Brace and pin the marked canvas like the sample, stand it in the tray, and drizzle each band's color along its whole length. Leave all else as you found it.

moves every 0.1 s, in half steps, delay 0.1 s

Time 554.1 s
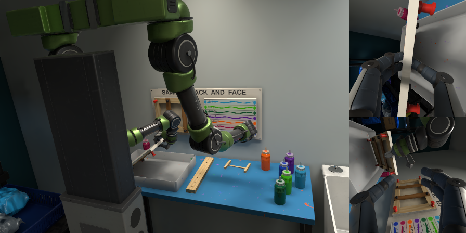C517 R523630578409491541508400497050t500466645i512533647m488533647e517599493 L464650604442551563550584478008t500512643i512487645m488487645e415602526

L538578479508502515500t500465477i500532481
L522552484504502508500
L509528492501500503500
Lt500464476i500530483m500531482
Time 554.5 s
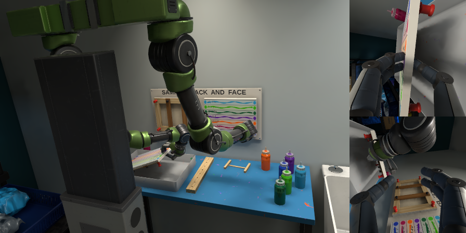C517 R523630578409491541508400497050t500466645i512533647m488533647e516599493 L470660601438543566542589481008t500513644i512488644m488488644e422599528

hold
hold
hold
L496500499
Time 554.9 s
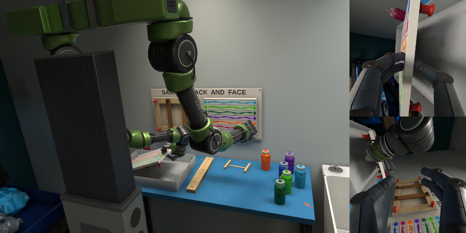C517 R523630578409491541508400497050t500466645i512533647m488533647e516599493 L470661601438544565542589481008t500513644i512488644m488488644e423599529

hold
R496498499
hold
R494498498
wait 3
L499506497498500493500t500471483i500523489m500524488
L501518498495500488500t500489496i500508497m500509497
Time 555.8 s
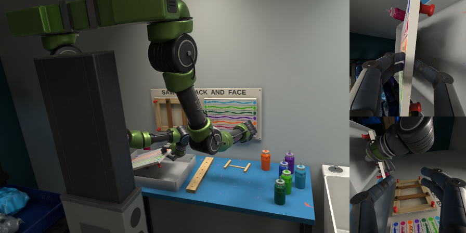C517 R523630578409491541508400497050t500466645i512533647m488533647e516599493 L470661601438544565542589481008t500513644i512488644m488488644e423599528

L501540496490500478500t500501500i500499500m500499500
L502558494488500471500t500501499i500498500m500498500
L504570495487500468500t500501499i500496500m500497500
L504572495488500471500t500501498i500495500m500496500
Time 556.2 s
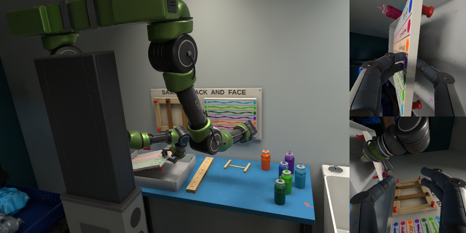C517 R523630578409491541508400497050t500466645i512533647m488533647e516599493 L471668600444554563552582476015t500519645i512487644m488485645e420600528

L503566497491500476500t500510499i500486501m500486501
L501558496491500482500t500517499i500482502m500479501
L501548496494500487500t500518499i500484502m500479501
L503538497495500490500t500514499m500490501
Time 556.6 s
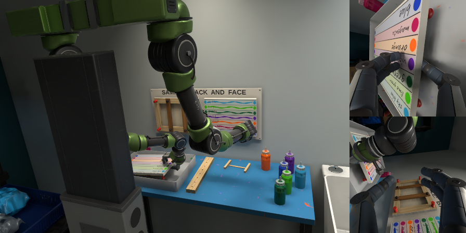C517 R522630578409491541508400497050t500466645i512533647m488533647e516599493 L472679600451564559562573472043t500532645i512474646m488471646e419600529

L513524492t500508500m500499501
L523506486t500503500i500498500
L533480483t500496501
L533454483t500494501i500499500m500501500
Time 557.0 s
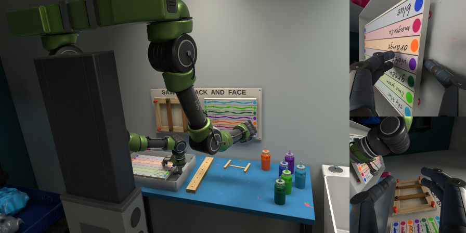C517 R522630578409491541508400497050t500466645i512533647m488533647e516599493 L474683599453566558565571471059t500542644i512467646m488465647e422599530

L525418487t500494501
L516394488
L509398492t500498500
L506422496
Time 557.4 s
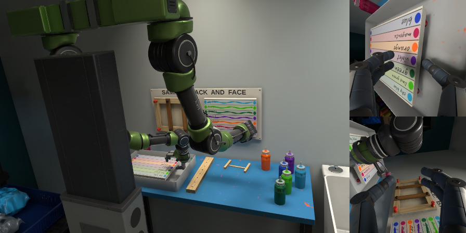C517 R523630578409491541508400497050t500466645i512533647m488533647e516599493 L479670597454567558565570471052t500536645i512467646m488466647e420600528

L501456498
hold
hold
hold
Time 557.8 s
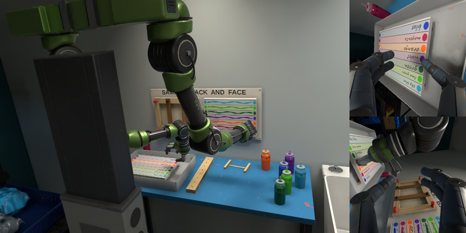C517 R523630578409491541508400497050t500466645i512533647m488533647e516599493 L480663596453567558565571471052t500535645i512467646m488466647e419600527

hold
L497498497
hold
hold
hold
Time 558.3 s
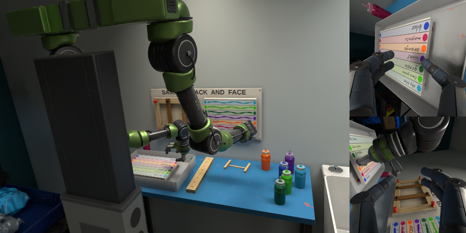C517 R523630578409491541508400497050t500466645i512533647m488533647e516599493 L480663596453567558565571471052t500535645i512467646m488466647e419600527

R509498490498506508500t500493500i500507500m500507500 L489492513499502496500t500506500i500493500m500494500
R528500479493514517500 L478482531499506489500
R555500459486528531500 L458464560500512479500i500494500
R580500442477542545500 L439448585499516470500
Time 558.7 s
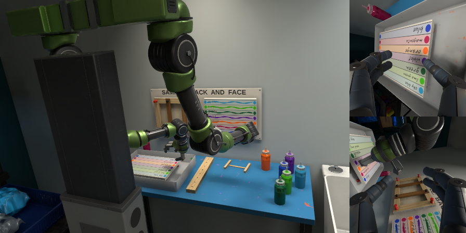C517 R527630575413486547516401499062t500460645i512539647m488539647e517599491 L477660601458569559567567469062t500540645i512461646m488461647e416601527

R599498427471552556500 L424436606499520464500
R607498421470556562500 L417430614498522461500
R611498418470558566500 L415428620498522460500
R611496418470558566500 L416428622498522460500
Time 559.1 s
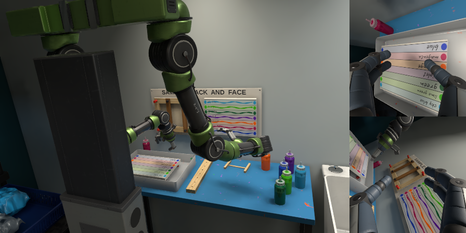C517 R545629563440471575549413505064t500459645i512540647m488540647e517601481 L465650619482577561576551459064t500541645i512460646m488460647e405603527

R607496415470558566500 L416430622498522460500
R604494412468558565500 L416430622498524460500
R596494405468558565500 L416430622498524460500
R589494399468558565500 L416428622498524460500
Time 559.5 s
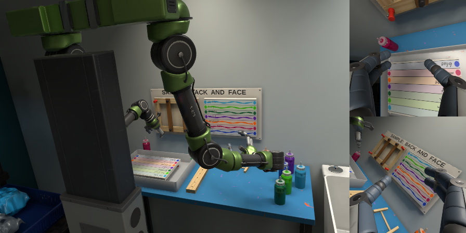C517 R565629549481472594579438497064t500459645i512540647m488540647e511604473 L452638640509579561579531448064t500541645i512460646m488460647e401602536

R583494392470558566500 L416430622498522460500
R578492389470558566500 L416430622498522460500
R577490386470558566500 L420432619498522460500
R575490385470558566500 L424436612500520462500
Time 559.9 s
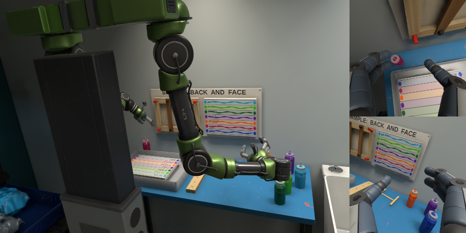C517 R580628531522490597592469476064t500459645i512540647m488540647e501605468 L439627660535574557577512437064t500541645i512460646m488460647e396595555

R574490389469558564500 L438448587499516470500
R571492397472554560500 L455462561499512479500
R559492416476544547500 L475478532
R543496438485532535500
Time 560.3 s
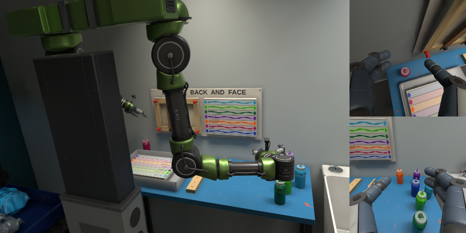C517 R592627514549519585587495451064t500459645i512540647m488540647e495606467 L431619673551568553572500431064t500541645i512460646m488460647e391586569

R524498466492518518500
hold
R502498494
R499498497
